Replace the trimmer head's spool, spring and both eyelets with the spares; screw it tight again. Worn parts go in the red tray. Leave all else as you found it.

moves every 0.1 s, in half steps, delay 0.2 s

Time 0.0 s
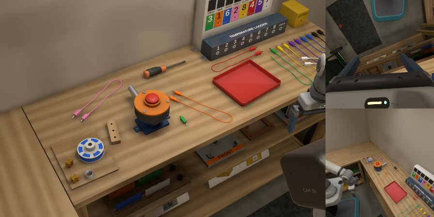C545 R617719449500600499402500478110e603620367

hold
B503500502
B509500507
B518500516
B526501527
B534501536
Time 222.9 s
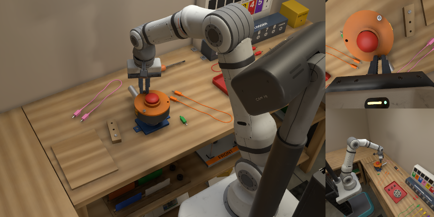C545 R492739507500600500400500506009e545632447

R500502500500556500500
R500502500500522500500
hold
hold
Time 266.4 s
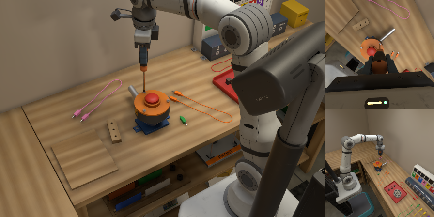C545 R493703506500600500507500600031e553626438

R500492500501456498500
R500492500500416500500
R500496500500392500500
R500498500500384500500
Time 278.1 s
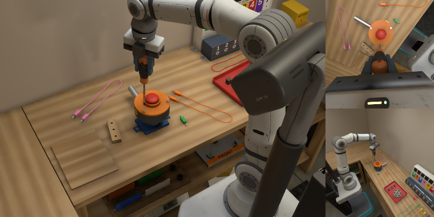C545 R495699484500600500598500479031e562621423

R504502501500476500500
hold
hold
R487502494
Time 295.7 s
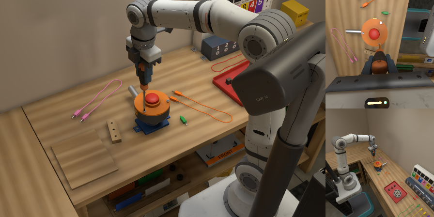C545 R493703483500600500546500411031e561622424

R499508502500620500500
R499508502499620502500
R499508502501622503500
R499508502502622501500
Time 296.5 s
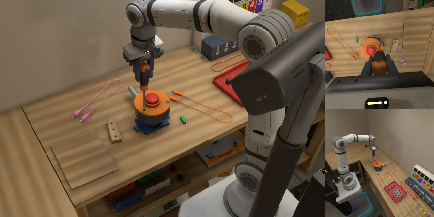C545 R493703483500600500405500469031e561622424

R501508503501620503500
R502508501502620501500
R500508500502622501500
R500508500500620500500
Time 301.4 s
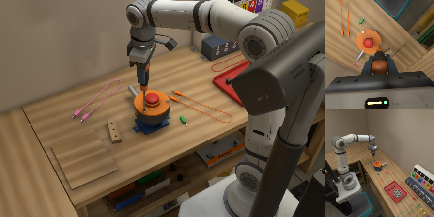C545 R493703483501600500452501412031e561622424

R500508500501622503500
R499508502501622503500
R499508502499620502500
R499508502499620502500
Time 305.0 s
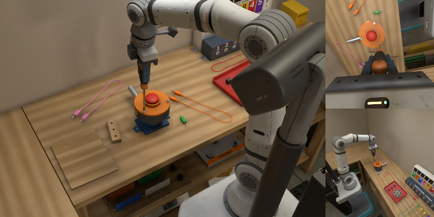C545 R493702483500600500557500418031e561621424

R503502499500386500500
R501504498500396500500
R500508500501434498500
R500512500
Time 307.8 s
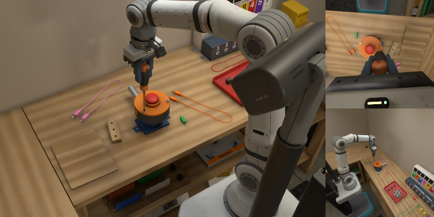C545 R493703483501600500433500426031e561622424

hold
R500488500
R503478499502492501500
R513472494502452501500
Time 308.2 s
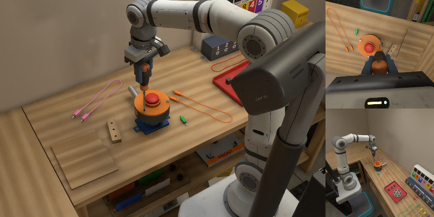C545 R493703483500600500433500425031e561622424

R526476493500408500500
R547484498499388497500
R562494508499384497500
R566500527501382498500
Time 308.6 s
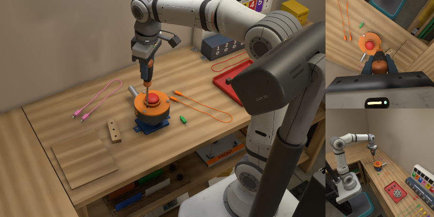C545 R499698482500600500482500402031e566621421

R560500547501382498500
R540502560501382498500
R520504564501382498500
R505508551501382498500
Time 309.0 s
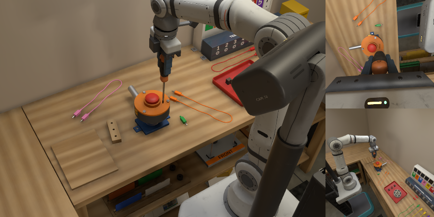C545 R511698491500600500563500423031e568620421

R497508534501390498500
R497504515500430500500
R499500504500474500500
hold
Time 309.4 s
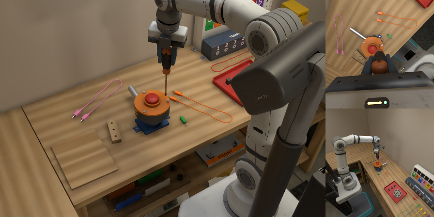C545 R511700499500600500599500484031e565621426

hold
R508504484
R518508473
R514508478
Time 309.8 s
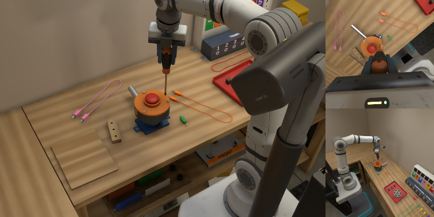C545 R512700497500600500599500486031e566621425

R504506493
R500510500
R500512500500508500500
R500508500500544500500
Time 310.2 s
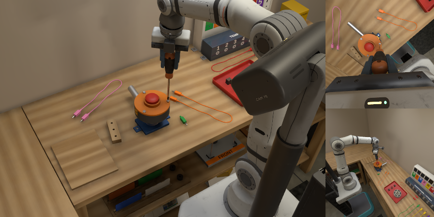C545 R513702495500600500599500486031e567621423

R499506502499584502500
R499506502499610502500
R499506502500618500500
R497506501500618500500
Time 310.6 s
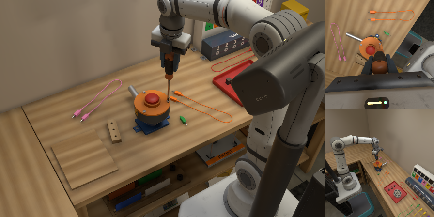C545 R513702495500600500579500438031e567621423

R499504502499618502500
R500504500499620502500
R500504500499620502500
R500504500500620500500
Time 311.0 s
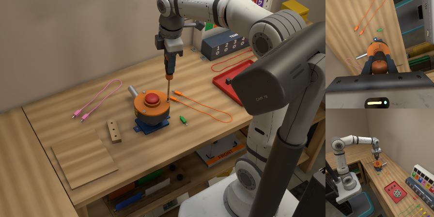C545 R513702495500600500504500400031e567621423

R499504502499620502500
R499504502499620502500
R499504502499620502500
R500504500499620502500
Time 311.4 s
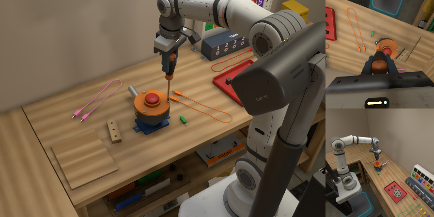C545 R513702495500600500426500433031e567621423

R500504500499620502500
R500504500499618502500
R500504500500618500500
R500504500500620500500
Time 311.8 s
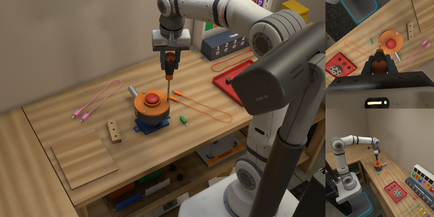C545 R513702495500600500401500513031e567621423

R500506500501620503500
R500506500501620503500
R500506500499620502500
R499506502499616502500
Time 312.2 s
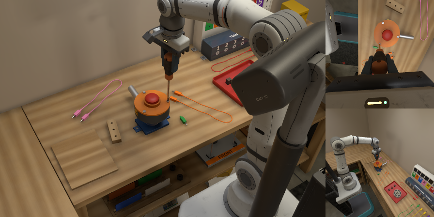C545 R514703495500600500446500584031e567621423

R500506500500604500500
R500506500500566500500
R500504500500526500500
hold
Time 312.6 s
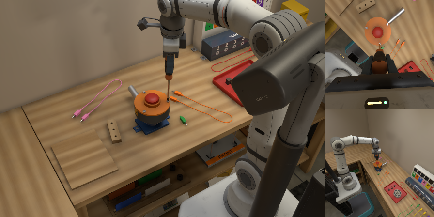C545 R514703495500600500512500599031e567621423

hold
R500498500
R499494502500492500500
R499490502500456500500
R500492500500414500500
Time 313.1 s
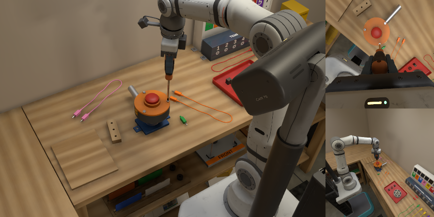C545 R514702495500600500514500599031e567621423

R500496500500392500500
R499498502501386498500
R499500502501382498500
R500500500500382500500
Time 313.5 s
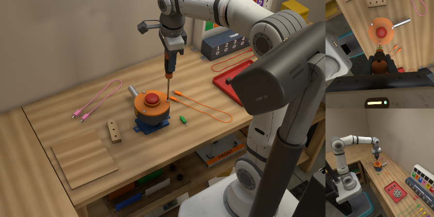C545 R513701496500600500444500583031e567621423

R500500500500382500500
R500498500501382498500
R498500499501382498500
R498500499498382499500
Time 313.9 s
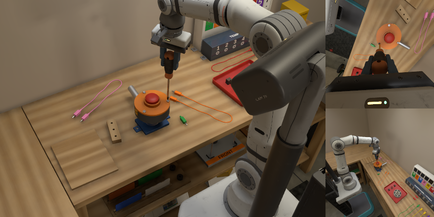C545 R513701496500600500402500522031e567621423

R500500500498382499500
R500498500501380498500
R499498497503380499500
R499498497500382500500
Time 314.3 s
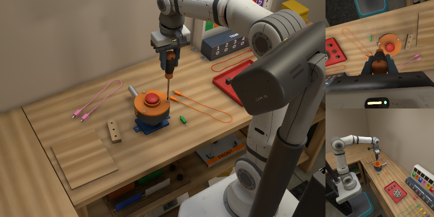C545 R513701496500600500420500440031e567621423

R501500498500382500500
R500500500501382498500
R501500498501382498500
R501498498501382498500
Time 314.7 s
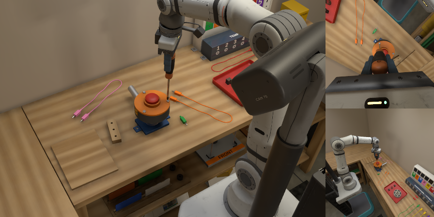C545 R513701495500600500495500400031e567621423

R503500499500382500500
R501500498500382500500
R500502500501386498500
R500504500501396498500
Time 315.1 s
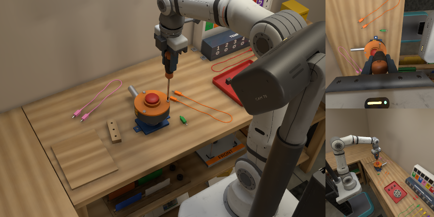C545 R513701495500600500573500431031e567621423

R502508501500434500500
R502512501500482500500
R500508500500540500500
R498506499500586500500
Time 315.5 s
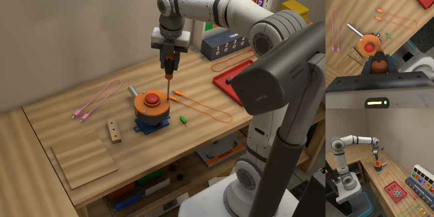C545 R513703495500600500599500485031e567621423

R497506501499610502500
R499506502499618502500
R499506502499620502500
R499506502499620502500
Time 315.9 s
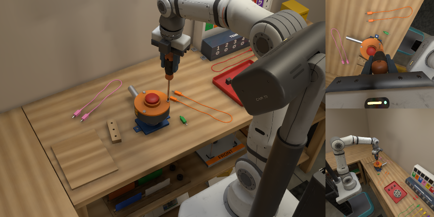C545 R513703495500600500572500431031e567621423

R499506502499622502500
R499506502499622502500
R499506502499620502500
R499506502500620500500
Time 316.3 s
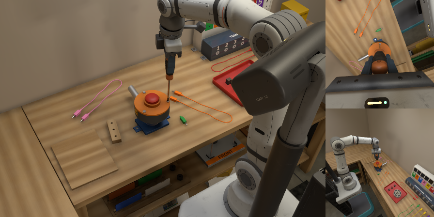C545 R513703495500600500493500400031e567621423

R499508502500622500500
R499508502499622502500
R501508503501620503500
R499508502501620503500
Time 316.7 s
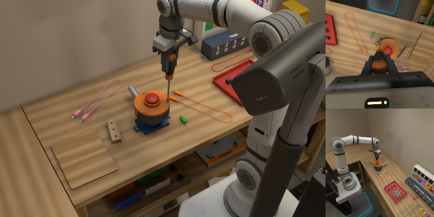C545 R513703495500600500419500441031e567621424

R499508502500622500500
R499508502500622500500
R502508501502620501500
R503508499502620501500
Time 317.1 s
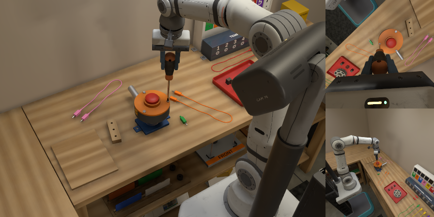C545 R513703496500600500403500523031e566621424

R500508500502622501500
R500508500500620500500
R500508500500616500500
R500508500499606502500
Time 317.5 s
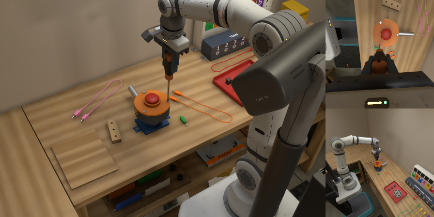C545 R513703495500600500455500589031e567621423

R500508500500568500500
R500508500500528500500
hold
hold
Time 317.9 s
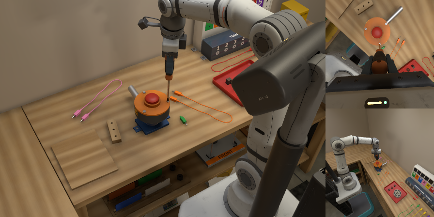C545 R514703495500600500514500599031e567621423

R499500502
R499494502500494500500
R499490502500456500500
R499490502503416499500
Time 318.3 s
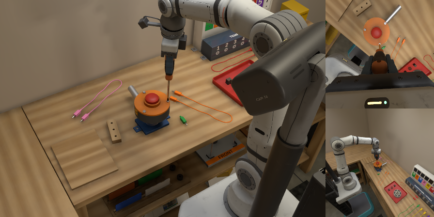C545 R514703495500600500514500599031e567621423

R500496500501392498500
R500500500501384498500
R499500502498382499500
R500498500498382499500
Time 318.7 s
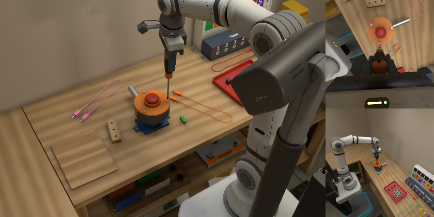C545 R513701496500600501454500589031e567621423

R500500500500382500500
R500500500501382498500
R498498499501382498500
R498498499500382500500
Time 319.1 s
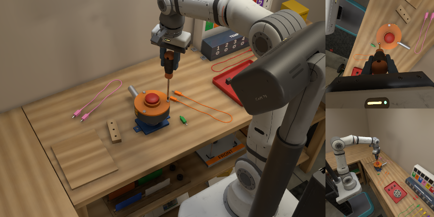C545 R513701496500600500402500522031e567621423

R500500500500382500500
R500500500501382498500
R498500499501380498500
R499500497501380498500
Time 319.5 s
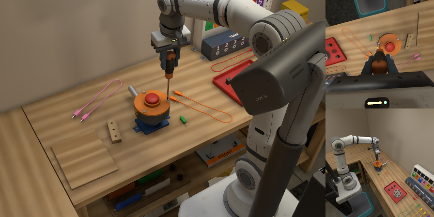C545 R513701496500600500420500440031e567621423

R501498498501382498500
R501498498501382498500
R500500500498382499500
R501500498498382499500
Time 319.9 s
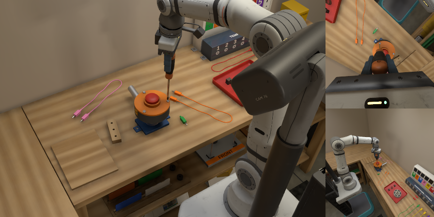C545 R513701495500600501495501400031e567621423

R502500501500382500500
R501500498503382499500
R501502498501386498500
R501504498500396500500
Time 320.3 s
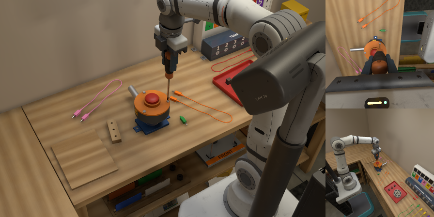C545 R513701495500600500573500431031e567621423

R502508501500434500500
R502510501500482500500
R500508500500540500500
R499506502500586500500
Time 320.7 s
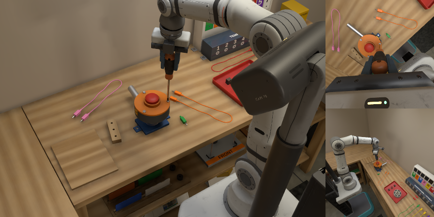C545 R513703495500600500599500485031e567621423

R497506501500610500500
R497506501500618500500
R499506502499620502500
R499506502501620503500
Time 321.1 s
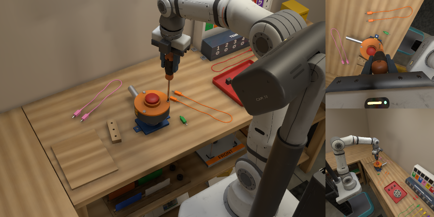C545 R513703495500600500572500431031e567621423

R499506502499622502500
R498506503500622500500
R498506503499620502500
R499506502501620503500
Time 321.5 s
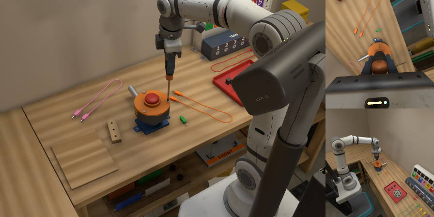C545 R513703495500600500493500400031e567621424

R499506502502622501500
R499506502502622501500
R501506503501620503500
R501508503501620503500
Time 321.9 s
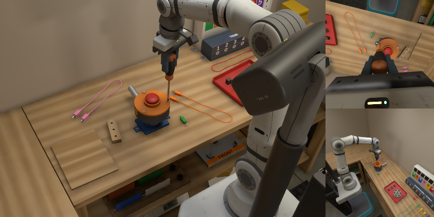C545 R513703495501600500419500441031e566621424

R499508502502622501500
R499508502502622501500
R500508500502620501500
R502508501501620503500
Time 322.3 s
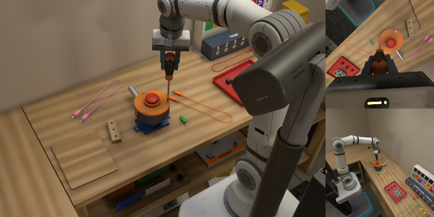C545 R513703495500600500403501524031e567621424

R499508502502620501500
R499508502500620500500
R500508500500618500500
R500508500502608501500
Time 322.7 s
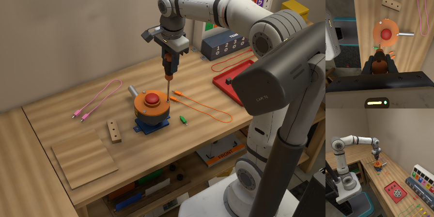C545 R513703495500600500455500589031e567621424

R500508500502568501500
hold
R499508502500506500500
hold
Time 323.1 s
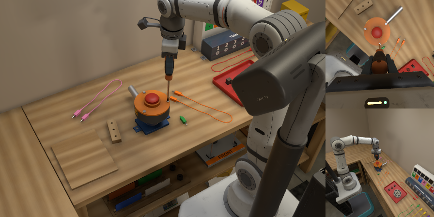C545 R513703495500600500514500599031e567621423

hold
R499500502
R499494502500494500500
R499490502500456500500
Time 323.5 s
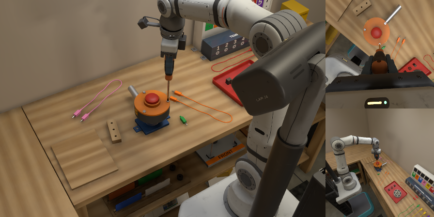C545 R513703495500600500514500599031e567621423

R501490503502416501500
R502496501500392500500
R500498500501384498500
R498500499501382498500
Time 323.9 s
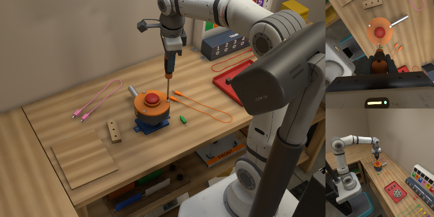C545 R513701496500600500463500593031e567621423

R500500500500382500500
R500500500498382499500
R499500502499382497500
R498500499501382498500
